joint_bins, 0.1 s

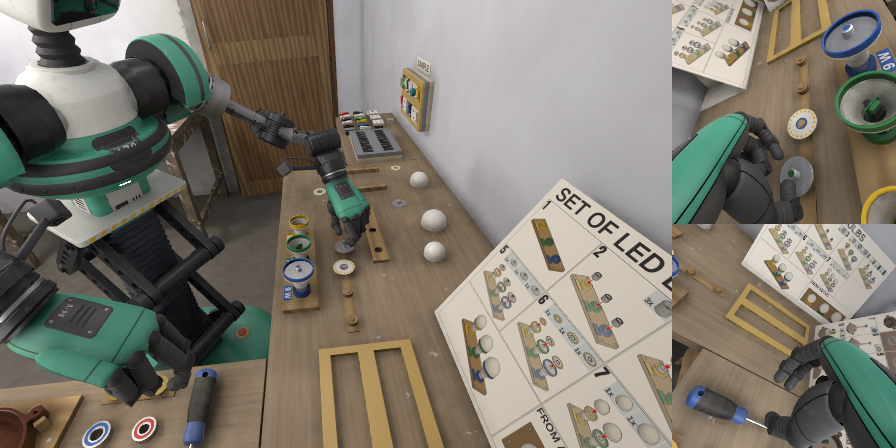R joints 32 43 -1 115 57 -92 -3, 506 -276 955, 1 0 -100, 89 45 1, 32, tips 15 23 124, 24 71 125, 6 70 125, -10 40 66, -22 39 59. L joints 37 45 -33 109 51 -68 5, 524 165 831, 0 0 -100, -83 56 0, 12, tips 18 -28 106, 18 -67 108, 7 -43 74, -10 -40 66, -21 -39 59. Torso joints 225. Base. Camera 797 -351 1297, -40 71 -58, 89 46 -6

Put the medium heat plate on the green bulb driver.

128 128 128 128 128 128 128 85 128 128 128 128 128 128 128 128 128 128 128 128 128 128 128 126 128 127 127 127 130 127 33 128 128 128 128 128 128 128 128 128 128 128 128 128 128 128 128 128 128 128
